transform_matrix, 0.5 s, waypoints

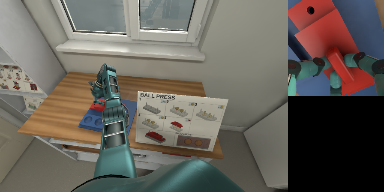R 601 -215 77, 0 0 -100, -41 -91 0, 19, tips 0 -16 150, 19 11 152, -14 8 150. Base. Head -45 49. Camera 87 -56 688, 47 -47 -75, -70 -71 0
matrix: 0.910 -0.415 -0.004 0.601 -0.415 -0.910 -0.003 -0.215 -0.002 0.004 -1.000 0.077; gripper: 0.019; thumb: 0.000 -0.016 0.150; index: 0.019 0.011 0.152; middle: -0.014 0.008 0.150
base: 0.000 0.000 0.000
head: -0.782 0.849

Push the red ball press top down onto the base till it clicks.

matrix: 0.823 -0.569 -0.003 0.594 -0.569 -0.823 -0.003 -0.250 -0.001 0.004 -1.000 0.167; gripper: 0.001; thumb: 0.000 -0.002 0.143; index: -0.004 -0.003 0.138; middle: 0.005 -0.003 0.138
head: -0.780 0.850
